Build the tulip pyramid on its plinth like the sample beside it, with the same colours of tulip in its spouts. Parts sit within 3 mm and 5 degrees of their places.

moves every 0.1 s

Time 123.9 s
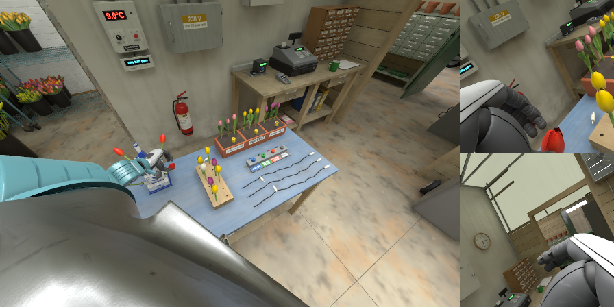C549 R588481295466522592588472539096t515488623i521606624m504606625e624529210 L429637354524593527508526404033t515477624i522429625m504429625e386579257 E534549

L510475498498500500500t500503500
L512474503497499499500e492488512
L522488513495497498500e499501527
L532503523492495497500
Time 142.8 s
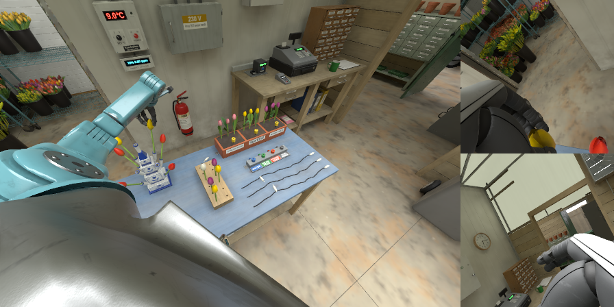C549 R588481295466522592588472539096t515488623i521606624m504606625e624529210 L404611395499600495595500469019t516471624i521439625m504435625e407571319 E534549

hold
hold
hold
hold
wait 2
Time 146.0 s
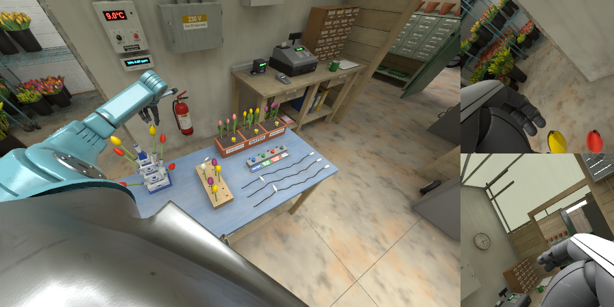C549 R588481295466522592588472539096t515488623i521606624m504606625e624529210 L410607393493600497586504449035t515478625i521428625m504428625e402568316 E534549

L529498494500519502500
L528498494500519502500
L528497493500519501500
L528497493500518501500
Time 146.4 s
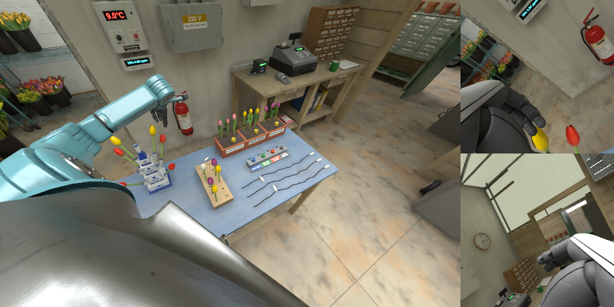C549 R588481295466522592588472539096t515488623i521606624m504606625e624529210 L422606390490599500568507427035t515478625i521428625m504428625e399568314 E534549

L528498494500518502500
L528498494500519502500
L528498494500519502500
L528497493500519502500e498496500
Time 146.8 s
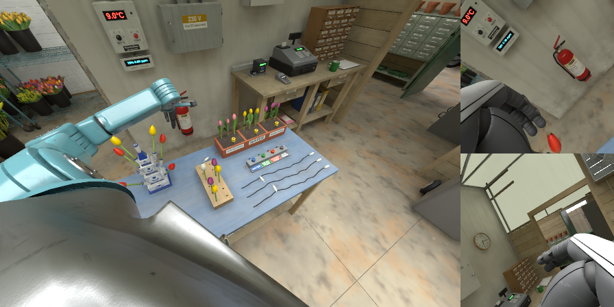C549 R588481295466522592588472539096t515488623i521606624m504606625e624529210 L434605388487599503545509411035t515478625i521428625m504428625e398567313 E534549

L528497493500519502500e498495501
L528498493500519501500
L527499493500519501500
L526499492500518502500
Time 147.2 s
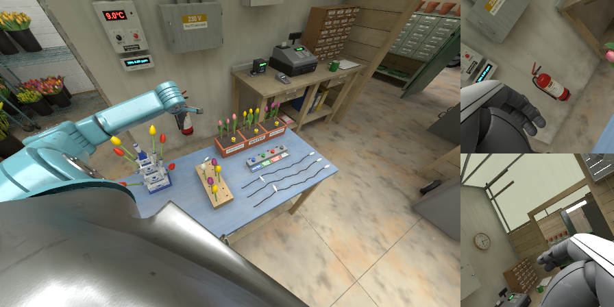C549 R588481295466522592588472539096t515488623i521606624m504606625e624529210 L446604385485599508518510402035t515478625i521428625m504428625e398566314 E534549

L524501490500518502500
L522503488500519502500
L520505487500519502500
L518507485500519501500
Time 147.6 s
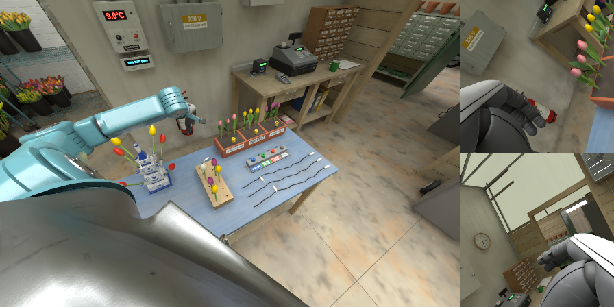C549 R588481295466522592588472539096t515488623i521606624m504606625e624529210 L455605380484598512490511401035t515478625i521428625m504428625e397565313 E534549

L516509484500519501500
L515510482500519502500
L513512480500518502500
L511514478500518502500
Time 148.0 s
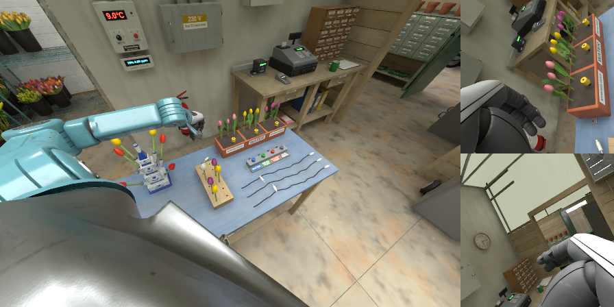C549 R588481295466522592588472539096t515488623i521606624m504606625e624529210 L461608374485598516466510407035t515478625i521428625m504428625e393561311 E534549

L510515478500519502500
L509515478500519502500e492480498
L510515477500519501500e494481499
L510516477500519501500e496485500
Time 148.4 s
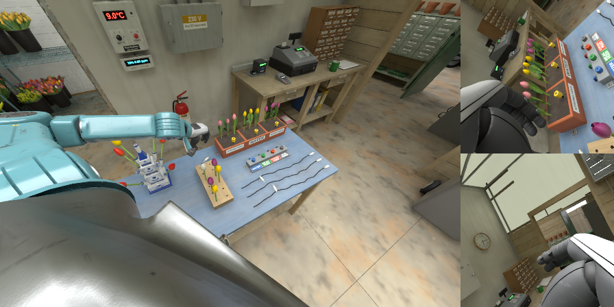C549 R588481295466522592588472539096t515488623i521606624m504606625e624529210 L466616363488597521438509422035t515478625i521428625m504428625e390554310 E534549

L510516477500518502500e497491500
L509515478500518502500e499495500
L509515478500519502500e499498499
L510516477500519502500
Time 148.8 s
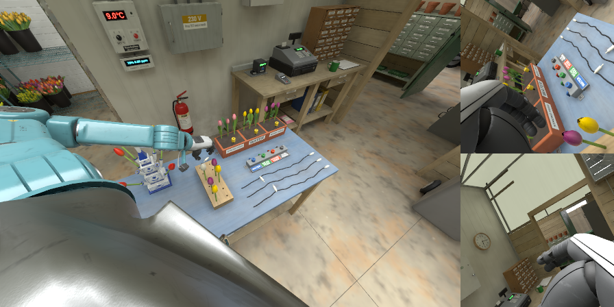C549 R588481295466522592588472539096t515488623i521606624m504606625e624529210 L471623354491597524419507442035t515478625i521428625m504428625e389552309 E534549

L510515478500519502500
L510515478500519502500
L509515478500519502500
L509515477500518502500
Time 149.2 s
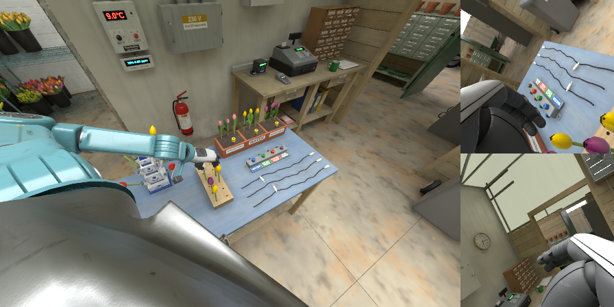C549 R588481295466522592588472539096t515488623i521606624m504606625e624529210 L475629344495596527406504467035t515478625i521428625m504428625e390555309 E534549

L510515478500518502500
L510515478500519502500
L509515479500518502500
L506514484500514502500
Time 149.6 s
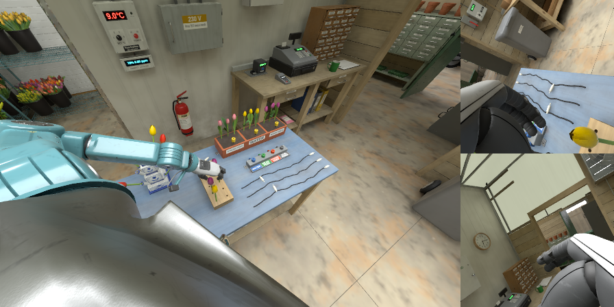C549 R588481295466522592588472539096t515488623i521606624m504606625e624529210 L479635336499596528400502490035t515478625i521428625m504428625e391560308 E534549

L504511490500510501500
L502506495
L501502498499502500500
L500501500
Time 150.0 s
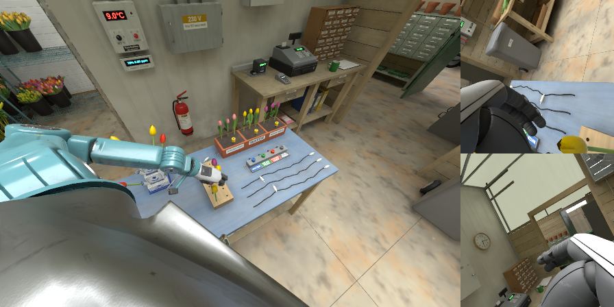C549 R588481295466522592588472539096t515488623i521606624m504606625e624529210 L481639332501596528400500503035t515478625i521428625m504428625e392562309 E534549

hold
L500501500
L500509500
L500519500t500497500i500503500m500503500
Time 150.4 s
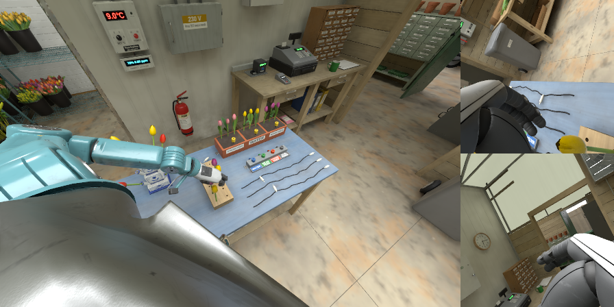C549 R588481295466522592588472539096t515488623i521606624m504606625e624529210 L481639332501596527400500503035t515478625i521428625m504428625e392563308 E534549

L499523500t500495499i500502500m500501500
L500523500t500495499m500501500
L500521499t500498500m500501500
L500517500t500501500i500501500
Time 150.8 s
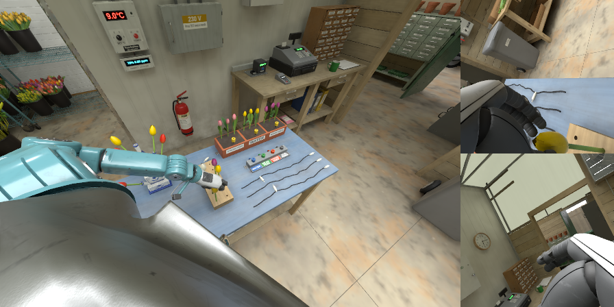C549 R588481295466522592588472539096t515488623i521606624m504606625e624529210 L481650332501596527400500503029t515474624i521430625m504430625e394570306 E534549

L500510500
Lm500501500
hold
Lt500498500i500502500m500503500
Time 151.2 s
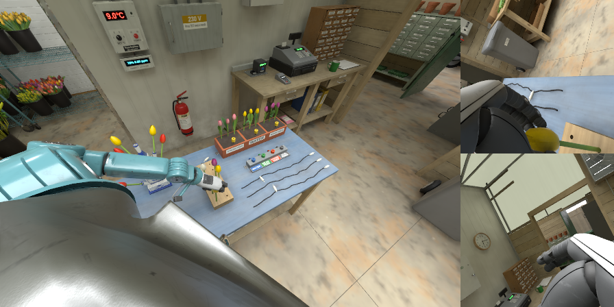C549 R588481295466522592588472539096t515488623i521606624m504606625e624529210 L481653332501596527400500503030t515475624i521431625m504431625e395572306 E534549

Lt500496500i500505500m500505500
Lm500505500
Lt500496500i500505500m500505500
Lt500501500i500503500m500501500
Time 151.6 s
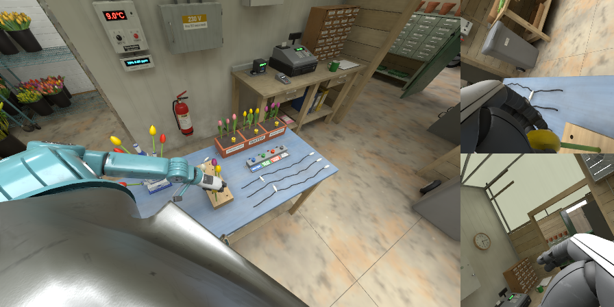C549 R588481295466522592588472539096t515488623i521606624m504606625e624529210 L481652332501596527400500503023t515473624i521435625m504435626e395572306 E534549

Lt500497499i500502499m500501499
L500499500i500501499
L500492500t501494499i500501499m500502499
L500484500m500502500
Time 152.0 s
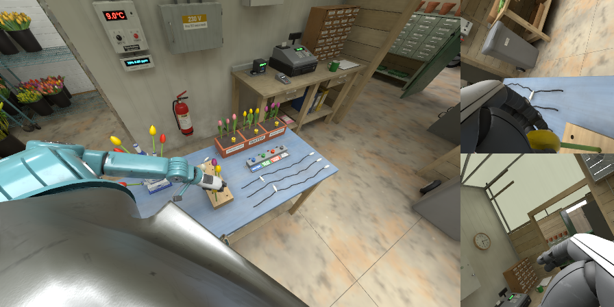C549 R588481295466522592588472539096t515488623i521606624m504606625e624529210 L481652332501596527400500503022t515473624i521436625m504436625e394571306 E534549

L500479500t500496500i500502500
L500477500
L500480500
L500485500
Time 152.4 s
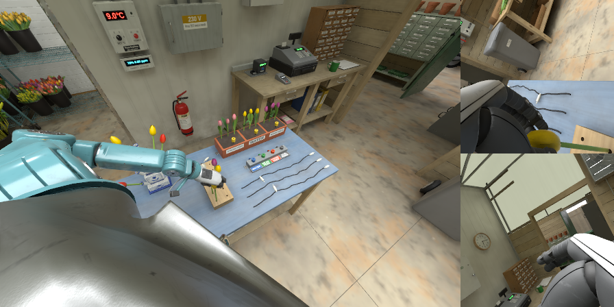C549 R588481295466522592588472539096t515488623i521606624m504606625e624529210 L481642332501596527400500503021t515472625i521436625m504436626e393565308 E534549

L500491500
hold
hold
hold
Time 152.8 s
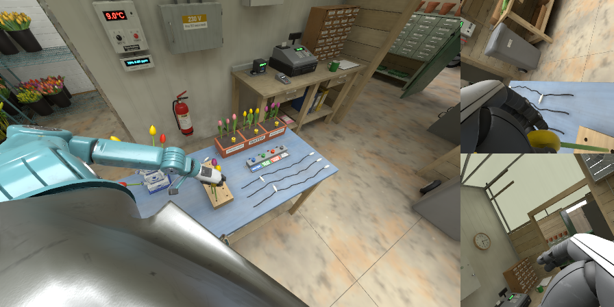C549 R588481295466522592588472539096t515488623i521606624m504606625e624529210 L481640332501596527400500503021t515472625i521436625m504436626e392563308 E534549

L500489500
L499476500
L496467501501501500500
L490464501503502500500
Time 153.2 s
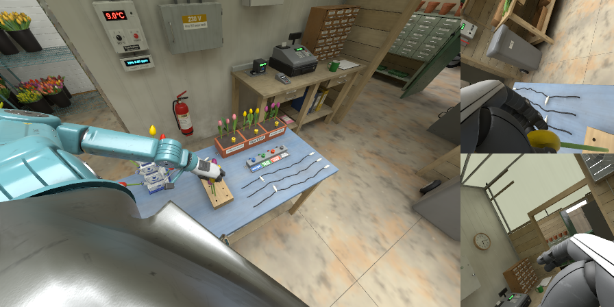C549 R588481295466522592588472539096t515488623i521606624m504606625e624529210 L479629332501596529400500504021t515472625i521436625m504436626e391555310 E534549

L478465501504503500500
L468468500504505500500e502414501
L461468499503506500500e500422484
L457466500504506500500
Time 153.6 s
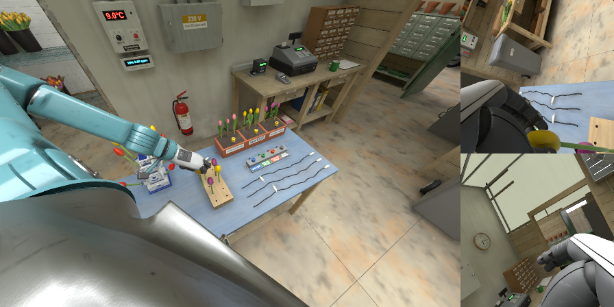C549 R588481295466522592588472539096t515488623i521606624m504606625e623529210 L465615332504594534401500511020t515472625i521436625m504436626e390522310 E534549

L455465500505506500500
L455466500504506500500
L455468501504506500500
L454471501505506500500
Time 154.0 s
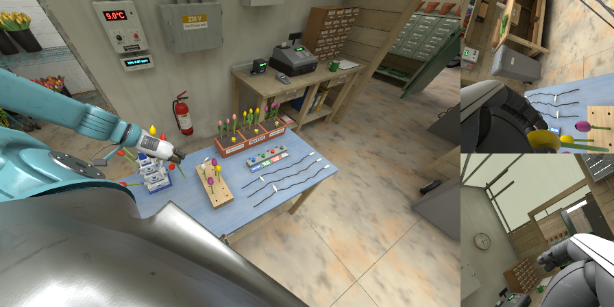C549 R588481295466522592588472539096t515488623i521606624m504606625e624529210 L449602332507592539402500519020t515472625i521436625m504436626e391499292 E534549

L451476501505507500500
L448482501505507500500
L446490502505507500500
L445498502505507500500
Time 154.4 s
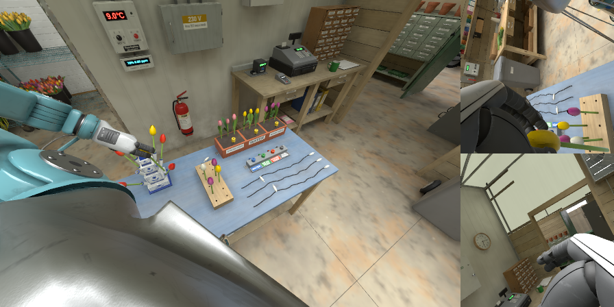C549 R588481295466522592588472539096t515488623i521606624m504606625e624529210 L424593333513588546405498530020t515472625i521436625m504436626e392492280 E534549

L445505501505507500500
L446511501505506500500
L447516501505506500500
L447518502505506500500
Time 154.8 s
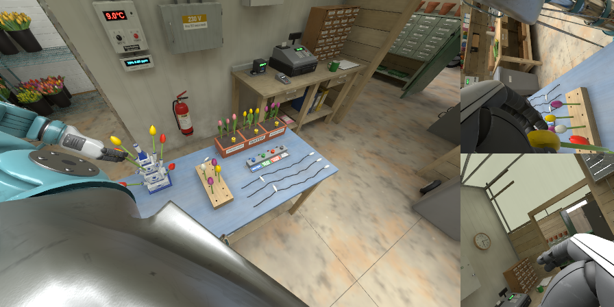C549 R588481295466522592588472539096t515488623i521606624m504606625e624529210 L401598333518584552408496539020t515472625i521436625m504436626e386499278 E534549

L451518503505506501500
L456519503504505501500
L471519504503504501500
L487519506502502500500
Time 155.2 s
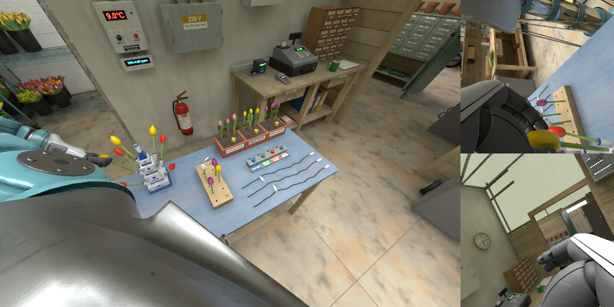C549 R588481295466522592588472539096t515488623i521606624m504606625e624529210 L385606334522581555411494545020t515472625i521436625m504436626e381511282 E534549

L497513505501501500500
hold
hold
hold
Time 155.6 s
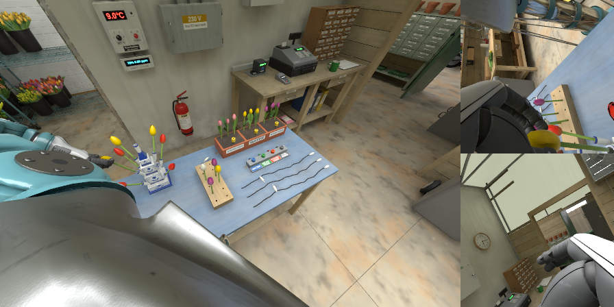C549 R588481295466522592588472539096t515488623i521606624m504606625e624529210 L385608335522580555411493546020t515472625i521436625m504436626e381514284 E534549

L500504501
L500508502501500500500
L501510503
L502509503
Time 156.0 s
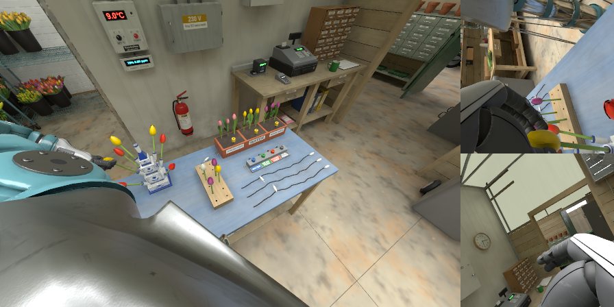C549 R588481295466522592588472539096t515488623i521606624m504606625e624529210 L385611336522580556411493546020t515472625i521436625m504436626e380516285 E534549

hold
hold
hold
L500506502
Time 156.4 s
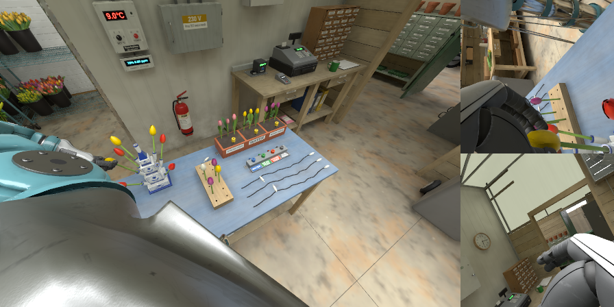C549 R588481295466522592588472539096t515488623i521606624m504606625e624529210 L385612337522580556411493546020t515472625i521436625m504436626e380517286 E534549

L501511504501500499500
L501513505
L501513505
L501513505
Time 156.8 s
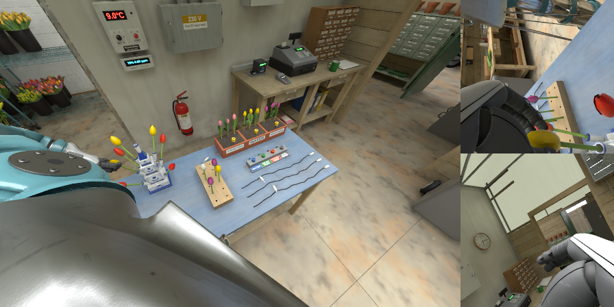C549 R588481295466522592588472539096t515488623i521606624m504606625e624529210 L386618339523579556411494546020t515472625i521436625m504436626e380521289 E534549

L502511504
L501506502
Lt500498499
L500501500t500499500i500501500m500501500
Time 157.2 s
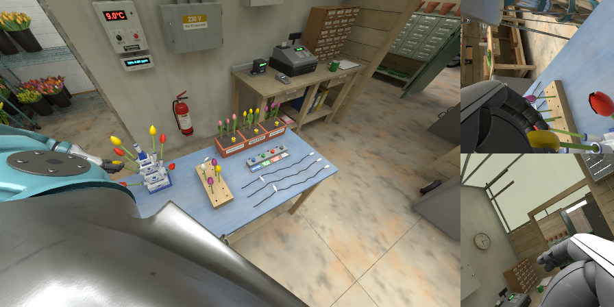C549 R588481295466522592588472539096t515488623i521606624m504606625e624529210 L386620339523579556411493545020t515472624i521436625m504436625e380524291 E534549

Lt500501500i500499500m500499500
Lt500502500i500498500m500498500
Lt500502500i500497500m500497500
Lt500503500i500497500m500497500
Lt500503500i500497500m500496500
hold
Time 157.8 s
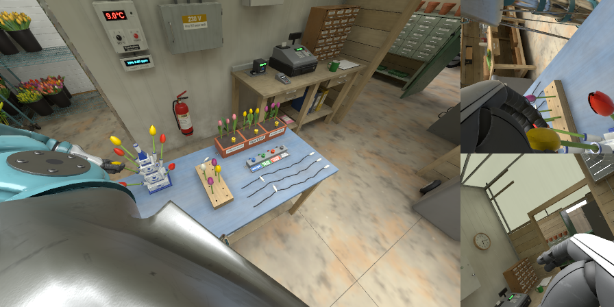C549 R588481295466522592588472539096t515488623i521606624m504606625e624529210 L386620340523579556411493545027t515475625i521433625m504433626e380524291 E534549

Li500498500
hold
hold
hold
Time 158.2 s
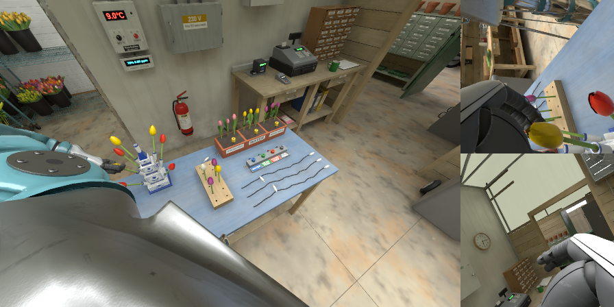C549 R588481295466522592588472539096t515488623i521606624m504606625e624529210 L386620340523579556411493545030t515476624i521431625m504431626e380524291 E534549

hold
L499489497t501504500i500496500m500495500
L498479494t501502500i500498500m500498500
L501473495499501500500t500502500i500498500m500498500
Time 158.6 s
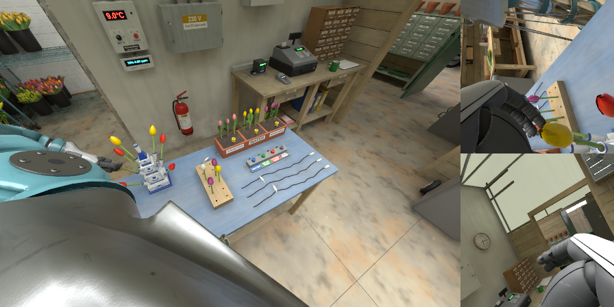C549 R588481295466522592588472539096t515488623i521606624m504606625e624529210 L386616338523579557411493545035t515478624i521428625m504428626e380520288 E534549

L508475501498502500500
L522489513497503501500
L536506523497504502500
L543514528496505502500
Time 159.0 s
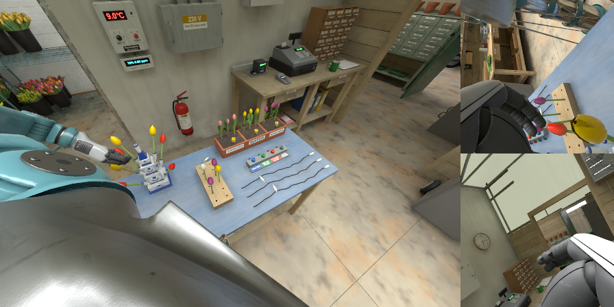C549 R588481295466522592588472539096t515488623i521606624m504606625e624529210 L394611343524582552413494549035t515478624i521428625m504428626e382516290 E534549

L544514528496505502500
L544514527496504502500
L544514526496504502500
L546514524496504502500
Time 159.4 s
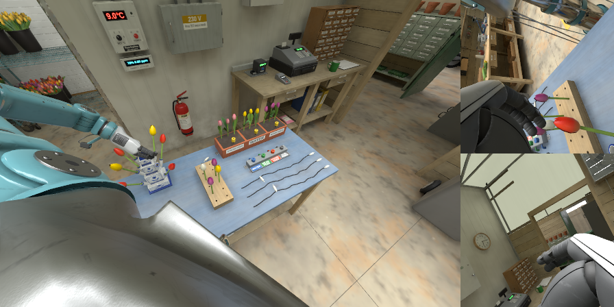C549 R588481295466522592588472539096t515488623i521606624m504606625e624529210 L416618356525586544418494556035t515478624i521428625m504428626e384523300 E534549

L547514521496504502500
L548514517496505502500
L549514513496505502500
L551514509496504502500
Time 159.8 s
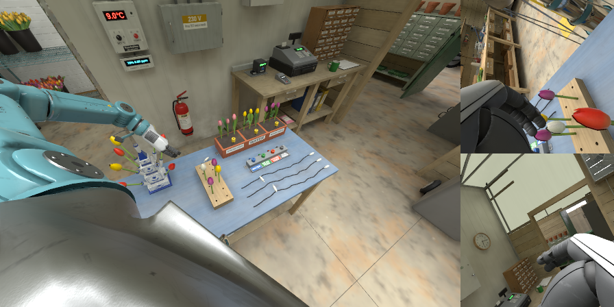C549 R588481295466522592588472539096t515488623i521606624m504606625e624529210 L437625362525590537422496562035t515478624i521428625m504428626e388535309 E534549

L551514504496504502500
L551514500496504502500
L551514497496504502500
L551513496496505502500
